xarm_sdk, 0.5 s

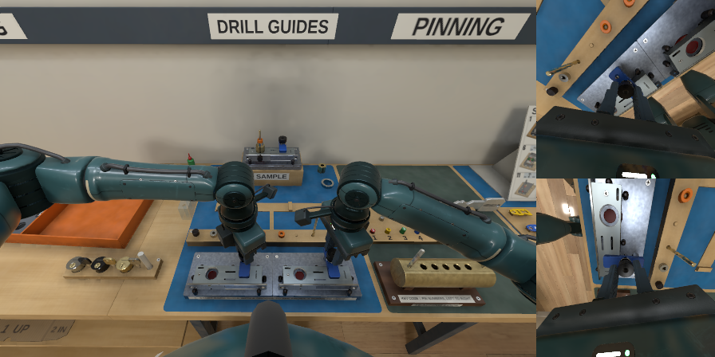R 377 -146 91, 0 0 -100, 96 28 0, 27. L 378 53 90, 0 0 -100, -83 -56 0, 27. Base. Head 0 41. Camera 114 0 545, 75 0 -66, 0 -100 0
right.set_servo_cartesian([377.2, -146.4, 90.9, 179.9, -0.1, 106.4])
right.set_gripper_position(206)
left.set_servo_cartesian([378.2, 53.3, 90.0, 180.0, -0.1, -55.6])
left.set_gripper_position(205)
base.move(0.0, 0.0, 0.0)
head.move(0.1, 41.4)

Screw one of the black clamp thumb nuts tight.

right.set_servo_cartesian([375.9, -146.4, 90.8, 179.8, 0.0, 156.3])
right.set_gripper_position(322)
left.set_servo_cartesian([377.5, 53.8, 89.9, 180.0, 0.0, -5.4])
left.set_gripper_position(321)
base.move(0.1, -0.1, 0.0)
head.move(-0.1, 41.2)
